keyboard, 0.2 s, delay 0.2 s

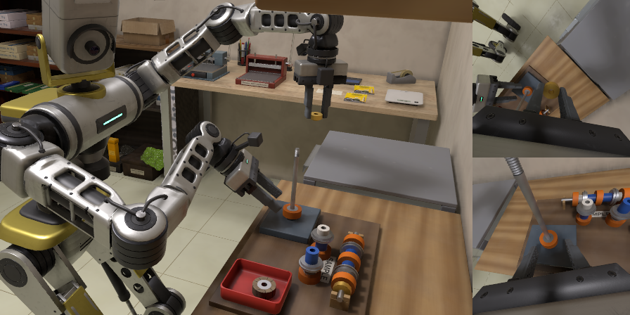R 97 476 832, 76 64 -8, -10 0 -100, 54. L 196 319 972, 0 100 0, 99 0 14, 29. Base. Camera 554, 1 41 91, 100 -2 0

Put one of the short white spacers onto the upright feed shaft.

R> d27 r6 s32 L> x29
